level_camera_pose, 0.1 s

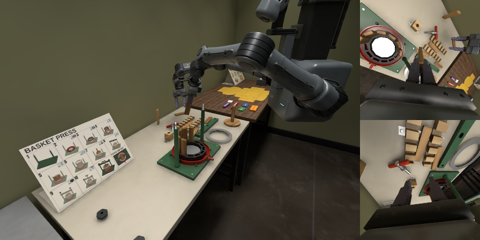R -5 488 1247, 5 88 -48, 97 -16 -19, 46. L 48 347 971, -15 90 40, 9 -39 92, 11. Base. Camera 664, -1 44 90, 100 2 0
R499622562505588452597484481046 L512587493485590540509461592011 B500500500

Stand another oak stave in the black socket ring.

R499626573500591458593484466046 L515586491489595531521472594000
